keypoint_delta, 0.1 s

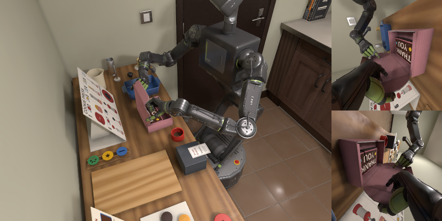R -220 802 1028, -68 54 -50, 59 -1 -81, 34, tips 15 12 124, 15 79 125, 6 43 74, -10 40 66, -21 39 60. L -138 803 832, -84 54 -12, 14 0 -99, 33, tips 15 -13 124, 15 -79 126, 6 -44 74, -10 -40 66, -22 -39 60. Base. Camera 942, -4 68 73, 100 6 0

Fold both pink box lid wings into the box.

R518499481490500537467500534t500501500i500501500m499500500r500500500l500500500 L501500526517500468500499454t500499500i500500500m500500500r500500500l500500500 B500500500
